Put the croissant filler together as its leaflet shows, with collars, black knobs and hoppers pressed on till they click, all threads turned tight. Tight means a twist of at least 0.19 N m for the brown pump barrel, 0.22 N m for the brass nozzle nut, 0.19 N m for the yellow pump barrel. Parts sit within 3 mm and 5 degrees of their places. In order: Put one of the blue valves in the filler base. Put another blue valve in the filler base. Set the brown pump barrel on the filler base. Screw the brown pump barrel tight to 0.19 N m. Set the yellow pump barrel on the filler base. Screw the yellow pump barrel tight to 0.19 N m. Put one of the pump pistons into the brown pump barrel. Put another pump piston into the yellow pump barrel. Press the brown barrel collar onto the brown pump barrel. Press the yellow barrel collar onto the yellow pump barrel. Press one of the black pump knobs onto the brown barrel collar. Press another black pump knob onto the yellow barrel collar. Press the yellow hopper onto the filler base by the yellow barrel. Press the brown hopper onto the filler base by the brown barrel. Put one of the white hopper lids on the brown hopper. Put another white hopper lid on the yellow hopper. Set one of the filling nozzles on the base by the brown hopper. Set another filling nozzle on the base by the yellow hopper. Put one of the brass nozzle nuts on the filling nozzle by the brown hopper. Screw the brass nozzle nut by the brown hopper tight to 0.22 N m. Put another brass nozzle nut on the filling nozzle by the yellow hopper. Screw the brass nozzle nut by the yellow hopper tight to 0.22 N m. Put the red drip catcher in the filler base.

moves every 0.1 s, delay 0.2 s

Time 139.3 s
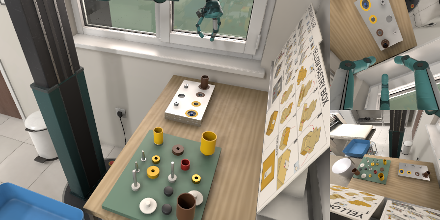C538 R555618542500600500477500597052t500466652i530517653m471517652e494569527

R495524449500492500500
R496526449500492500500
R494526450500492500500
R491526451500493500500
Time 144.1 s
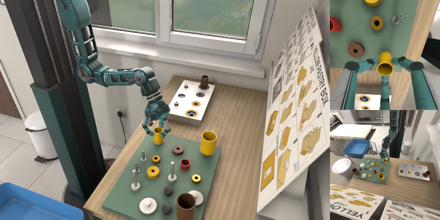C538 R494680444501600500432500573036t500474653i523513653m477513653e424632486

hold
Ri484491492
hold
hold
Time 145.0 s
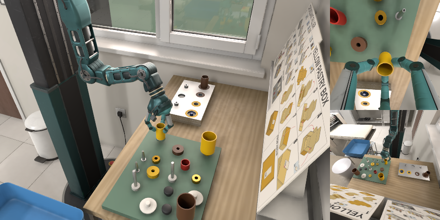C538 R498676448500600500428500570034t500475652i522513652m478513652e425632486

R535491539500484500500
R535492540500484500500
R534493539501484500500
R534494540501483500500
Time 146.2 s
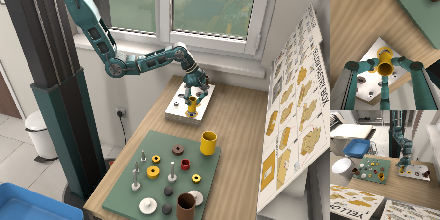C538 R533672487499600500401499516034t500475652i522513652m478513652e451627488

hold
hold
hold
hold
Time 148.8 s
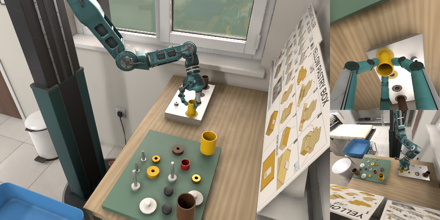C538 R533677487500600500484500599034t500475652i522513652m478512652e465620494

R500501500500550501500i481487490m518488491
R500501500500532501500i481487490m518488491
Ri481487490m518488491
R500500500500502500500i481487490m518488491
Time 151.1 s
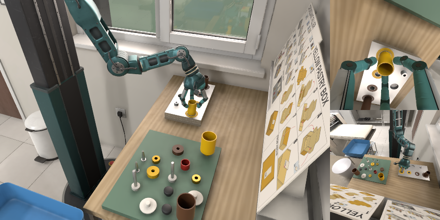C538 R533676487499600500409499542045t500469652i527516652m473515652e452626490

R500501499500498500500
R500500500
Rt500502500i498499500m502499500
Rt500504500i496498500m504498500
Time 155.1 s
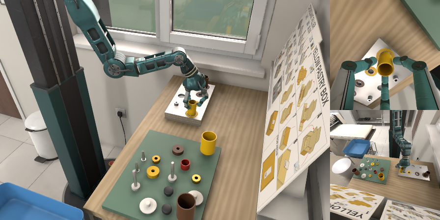C538 R533677487500600499401500515045t500469652i527515652m473516652e450627488

hold
R500500500501501500500t500505500i496498500m504498500
R500500500501504500500t500505500i496498500m504498500
R499500500500522501500t500503499i496497498m504498498
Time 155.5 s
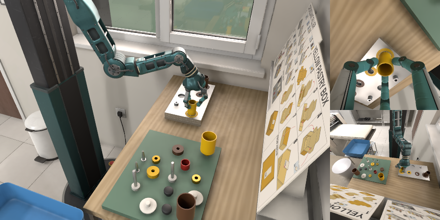C538 R533677487500600500401500516038t500473652i524514652m476514652e450627488

R499500500500541501500t500509496i488493494m512493494
R500501501500551500500t500515493i481489490m519489490
R500500501499553500500t500516493i481489490m520489490
R500500501499553500500
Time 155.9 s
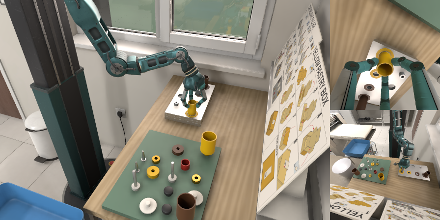C538 R533677487499600501420499560034t500475652i522513652m477513652e454626491

R500500501500553500500
R500499501500553500500
R501499500500553500500
R501499500500554501500
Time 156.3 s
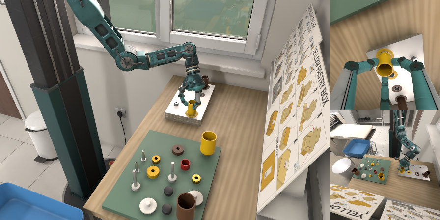C538 R533677487500600500483500599034t500475652i521512651m478513652e465620494

R501499500500550501500
R500499500500532500500
R500499500500512500500
R500499500500502500500
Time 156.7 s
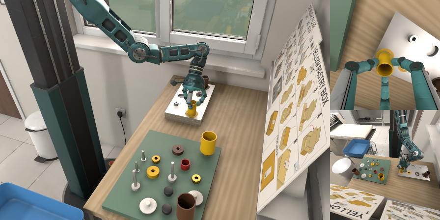C538 R533677487500600500547500588034t500475652i521512651m478513652e476612494

hold
Rt500512495i486492494m514491494
Rt500504498i495497498m505497498
R500499500500496500500t500499500i501500500m499500500
R500499500501478500500t500499500i501501500
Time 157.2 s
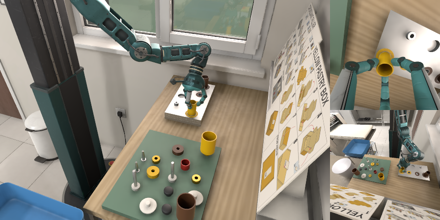C538 R533677487500600500548500588034t500475652i521512652m478513652e477612494

R500500500501459500500t500499500i501501500m498501500
R500500500500449500500t500498500i501501500m498501500
R500500500500447499500t500498500i502501500m497501500
R499500500500447499500t500498500m499501500
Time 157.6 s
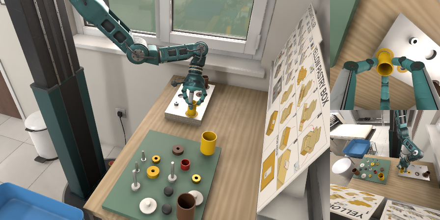C538 R533677487499600501511499599039t500472652i524514652m476514652e469618494

R499501499500447500500
R499500499500447500500t500499500
R500500499500447500500t500499500i501501500m499501500
R499500499500447499500
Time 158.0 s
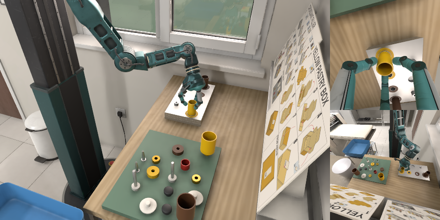C538 R533677487499600501447499585043t500470652i525515652m474515652e459623493

R500500500500451499500t500499500
R500500499500468499500
hold
R500501500500498500500
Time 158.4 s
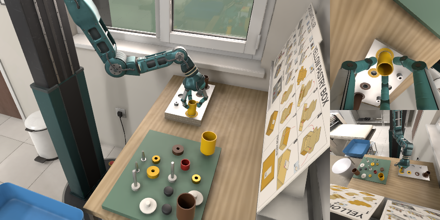C538 R533677487500600500402500520045t500469652i526515652m473515652e450627488

hold
Rt500503500i498499500m501499500
Rt500505500i496498500m503498500
Rt500505500
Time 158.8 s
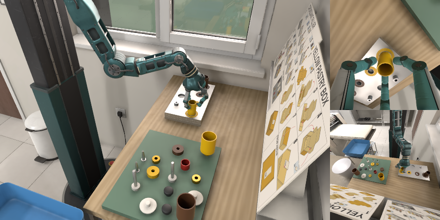C538 R533677487500600500401500515045t500469652i527515652m473515652e450627488

Rt500505500i496498500m503498500
R499500500500504500500t500505500i501500500m503498500
R499500500500522501500t500500499m503498501
R499500500500541501500t500504498i495497498m504498499
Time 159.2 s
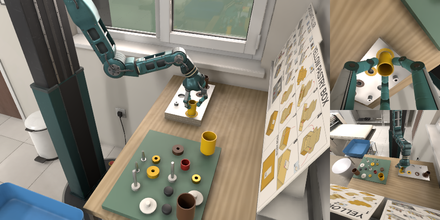C538 R533677487500600500401500516038t500474653i524514652m476514652e450627488

R499500500500551500500t500511496i487493495m510494495
R500500500499553500500t500517493i481489491m516491491
R500500500499554500500t500519493i481489491m519489490
R501500500500553500500t500518492
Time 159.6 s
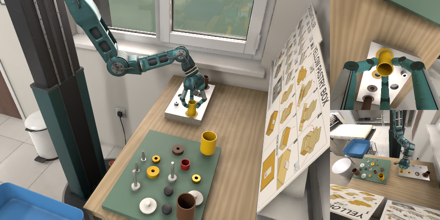C538 R533677487499600501420499560035t500474652i522513652m477513652e454626491

R501500500500553500500
R501499500500553500500t500517493
R501499500500553500500
R501499500500550500500
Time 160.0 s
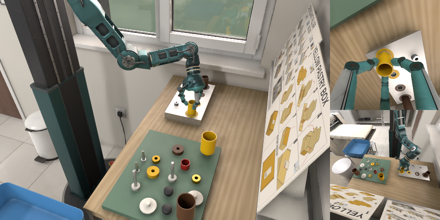C538 R533677487500600500493500600034t500475652i521512651m478513652e468618494

R500499500500532500500
R500499500500513500500
Rm518488491
Rm518488490
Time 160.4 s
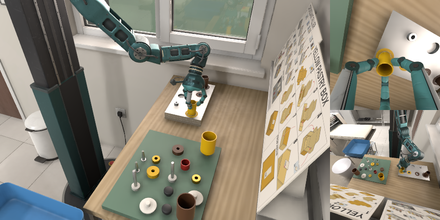C538 R533677487500600500548500588034t500475652i521512652m478513652e476612494

Ri483489491m518488490
Ri483489491m518488490
Ri483489491m518488490
R501498500i483489491m517488490
Ri483489491m517487490
Ri483489491m517487490
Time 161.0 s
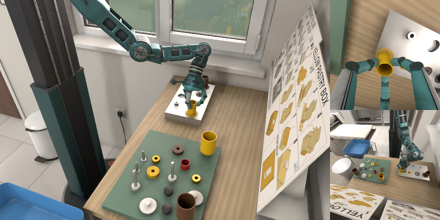C538 R533677487500600500548500588034t500475652i521512652m478513652e477612494

Ri483488492m517487491
Ri483488492m517487491
Rt500509497i491494496m509493496
Rt500501500i500500499m501500500
R501499500500488500500t500499500i501500500m499500500
R501499500500468500500t500499500i501501500m499501500
R499500500500453500500t500499499i501500499m498501499
R498500500500447500500t500498499i501501499m497502500
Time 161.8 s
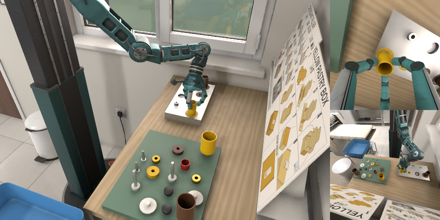C538 R534677487500600500538500593038t500472653i524514652m477513652e476612494

R499500499500447500500t500498499i501501499
R499501499500447500500
R499501499500447500500
R499501500500447499500t500499500
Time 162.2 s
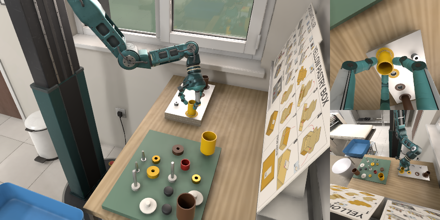C538 R533676487499600500464499593042t500470652i525515651m475514652e464620494

R499500500500447499500i501501501m499501500
R499500499500446500500
R500500499500458500500m499501501
R501500499500479499500
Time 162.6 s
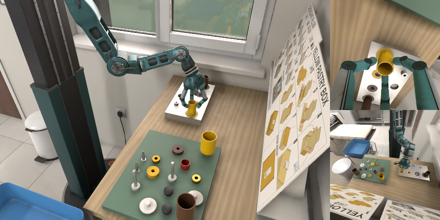C538 R533677487499600500410499543044t500469652i526515652m474515652e453626490

hold
hold
hold
hold
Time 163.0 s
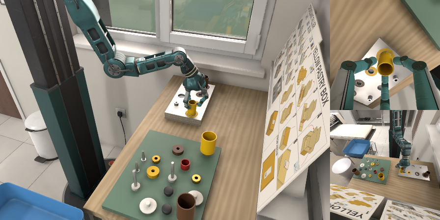C538 R533677487500600500401500515045t500469652i527515652m473516653e450627488

hold
R499501499
hold
hold
hold
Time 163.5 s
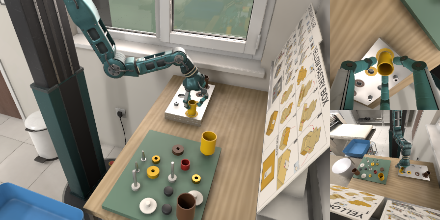C538 R533677487500600500401500516045t500469652i527515652m473516653e450627488

Rt500504500i496498500m505497500
hold
Rt500504500i496498500
R500500500500504500500t500504500i496498500m501499499
R500500500500522500500t500502500i496498500
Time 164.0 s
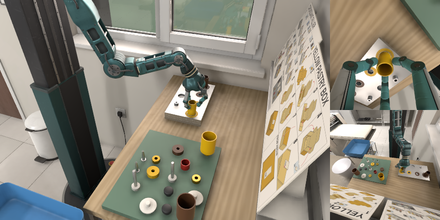C538 R533677487500600500401500516038t500472652i523514652m476514653e450627488

R500500500500541501500i497498499m505497498
R500500501500551500500t500508497i490494495m513493495
R500500501500553500500t500513494i484491491m519489491
R500500501500553500500t500517492i480489489m522487489
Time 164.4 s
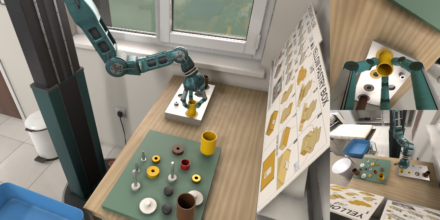C538 R533677487499600500420499560036t500473653i522513652m477513652e454626491

R501500500500553500500t500516493i481489490m521488490
R501499500499553500500
R501499500499553500500
R501499500500554501500
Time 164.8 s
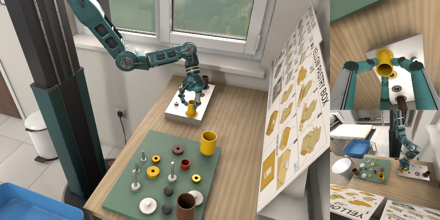C538 R533677487500600500483500599034t500474652i521512652m478513652e465620494

R500499499500550501500t500513495i484491492m517490492
R500499499500532500500t500515494i482490491m519489491
Ri481489490m520488490
R500499499500502500500
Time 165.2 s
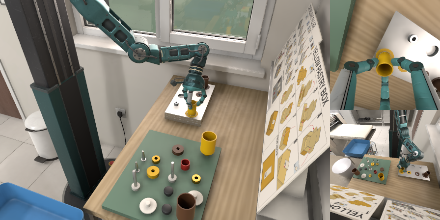C538 R533677487500600500544500590034t500474652i521512652m478513652e475613494

hold
hold
Rt500512495i486491493m515491493
R500499499500496500500t500504499i495497498m505497498
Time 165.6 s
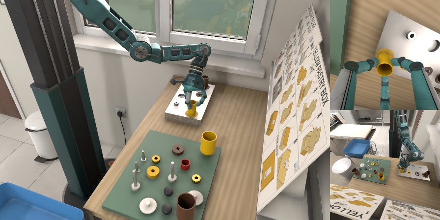C538 R533677487500600500548500587034t500474652i521512652m478513652e477611494

R500499500501478500500t500499500i501500500m499500500
R500499500501458500500t500499500m499501500
R499499500500448500500t500498500i501501500m498501500
R499500500500447499500t500498500i501501500m498501500
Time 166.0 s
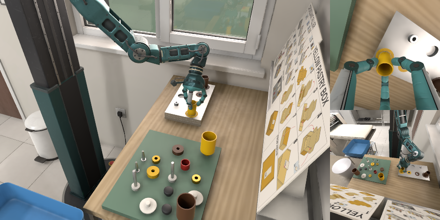C538 R533677487499600501530499595037t500473652i523513652m477513652e475613494

R499501500500447499500t500497500i502501500m498501500
R500500499500447500500t500498500
R500500499500447500500i502501500m498501500
R499500499500447499500m498501500
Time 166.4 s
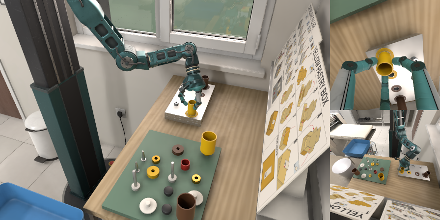C538 R533677487499600500447499585042t500470652i525514652m475514652e459623493

R499501500500447499500
R500500500500450499500i501501500
R501499499500468499500t500499500
R500500499
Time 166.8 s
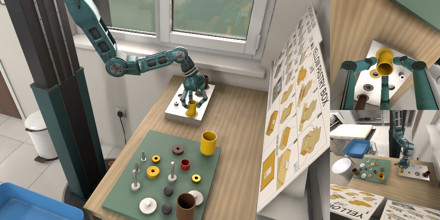C538 R533677487500600500403500526045t500469652i526515652m473515652e451627489

R500501500500498500500
hold
hold
Rt500502500i498499500m502499500
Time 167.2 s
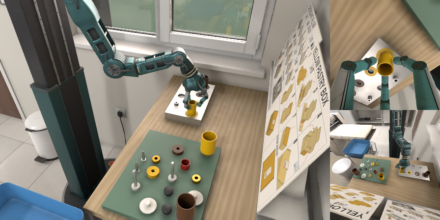C538 R533677487500600500401500515046t500469652i527516652m473516652e450627488

R499499499500501501500t500505500i496498500m504498500
hold
R500500500500504500500t500505500i496498500m504498500
R500501500500522500500t500502500i496498500m504497500
R499501500500541500500t500499500i499499500m501500500
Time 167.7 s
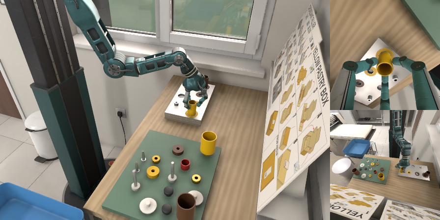C538 R533677487500600500401500516039t500473652i524514652m476514653e450627488

R500500501500551500500t500506498i493496497m508496497
R501500500499553500500t500513495i486492493m515491493
R501500500499553500500t500519492i480489489m520488489
R501499500500553500500i481489490
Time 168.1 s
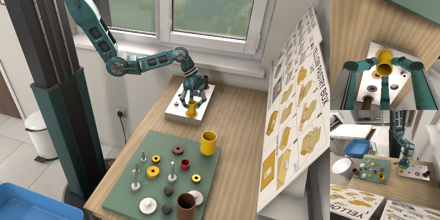C538 R533677487500600501426499567036t500473653i522512652m477513653e456625492

R501499500500553500500i482489491
R501499500500553500500
R501499500500553500500t500516493
R501499499500550501500
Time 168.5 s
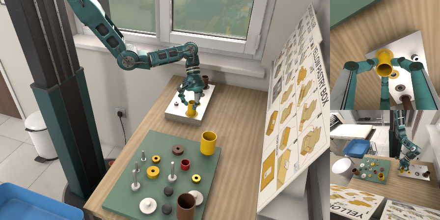C538 R533677487500600501483499599034t500474652i521512651m478513652e465620494

R500498499500532501500
R500498499500513500500
hold
hold
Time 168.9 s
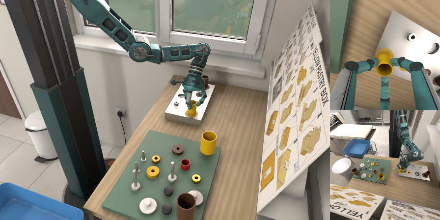C538 R533677487499600500546500589034t500474652i521512652m478513652e476612494

Rt500512495i487492494m515491493
R500499499500496500500t500504498i495497498m505497498
R500499499501478500500t500499500i501500500m499500500
R500499499501458500500t500499500
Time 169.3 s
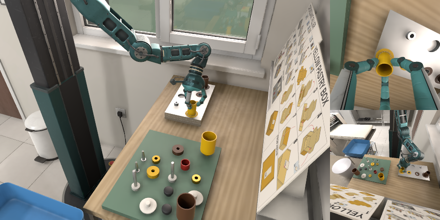C538 R533677487500600500548500588034t500474652i521512652m478513652e476612494

R500499499501448500500t500498500i501501500m498501500
R500500500500446499500t500498500i501501500m498501500
R500500500500447499500t500497500i502501500m497501500
R499500500500447499500t500499500i501501499
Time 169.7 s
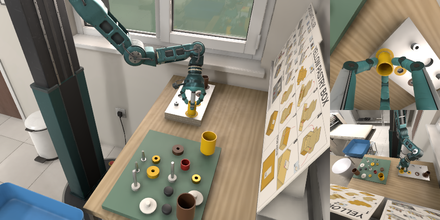C538 R533677487499600501502499600038t500472652i523513652m476514652e469617494

R499500499500447500500
R499501499500446500500t500499500i501501500
R500500500500447499500t500499500i502501501
R500500500500451499500
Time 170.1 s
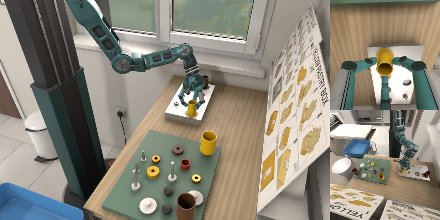C538 R533677487499600500425499566043t500470652i525514651m474515652e454626491

R500500499500468499500m499500500
hold
R500500500500498500500
hold
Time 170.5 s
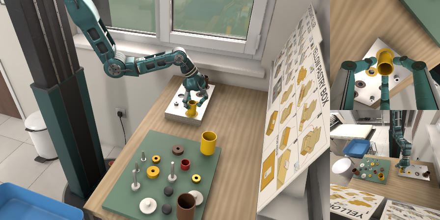C538 R533677487500600500401500516045t500469652i526515652m473515652e450627488

R500500500t500502500i498499500m502499500
Rt500504500i496498500m504497500
Rt500504500
Rt500504500i496498500m504497500
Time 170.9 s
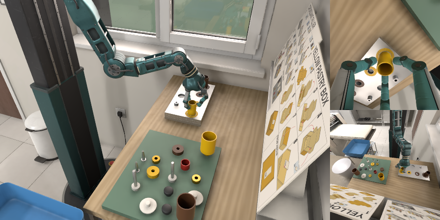C538 R533677487500600500401500515043t500470652i526515652m474515652e450627488

R500500500500504500500t500504500i498499500m504497500
R500500500500522501500t500503499i496498498m504498498
R500501500500541501500t500509496i488493494m512493494
R500501500500551500500t500514494i482489491m518490491
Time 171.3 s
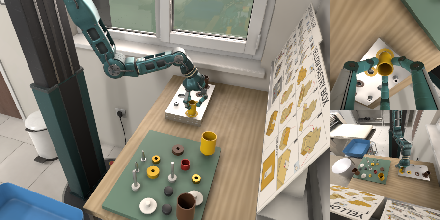C538 R533677487500600500402500520037t500473653i523513653m477513653e451627489

R500500500500553500500t500512495i485491493m515491493
R500500500500554500500t500513495i484490492m517490492
R500500500499554500500t500515494i482490491m518489491
R500500500499553500500i481489491m519489490
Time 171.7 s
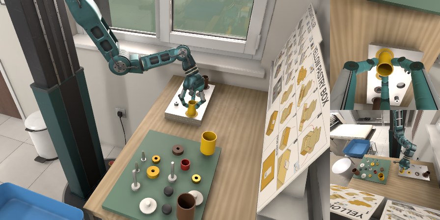C538 R533677487499600501432499574034t500474652i522512652m478513652e456625492

R500499500500553500500
R500499500500553501500
R500499500500550501500
R500499499500532500500
